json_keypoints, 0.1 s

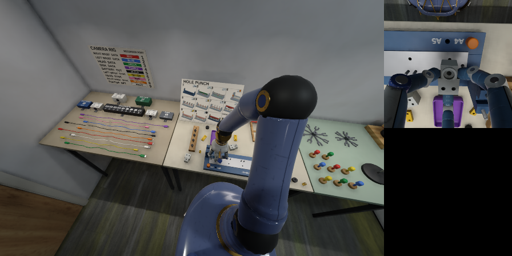R 392 86 80, -1 -1 -100, 48 88 -1, 34, tips 0 -22 147, 21 12 146, -25 15 147. Base. Camera 15 165 790, 61 11 -79, 18 -98 0
{"arm": {"points": [393.5, 86.9, 200.3, 379.3, 62.1, 80.7, 405.3, 109.4, 80.0], "thumb": [0.0, -22.2, 146.8], "index": [20.5, 11.9, 146.0], "middle": [-25.0, 14.6, 146.7]}, "base": [0.0, 0.0, 0.000]}

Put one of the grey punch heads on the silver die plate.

{"arm": {"points": [393.1, 87.1, 197.9, 382.7, 68.7, 78.2, 401.7, 102.9, 77.7], "thumb": [0.0, -13.5, 143.6], "index": [10.8, 6.9, 142.2], "middle": [-13.0, 7.7, 142.6]}, "base": [0.0, 0.2, 0.000]}
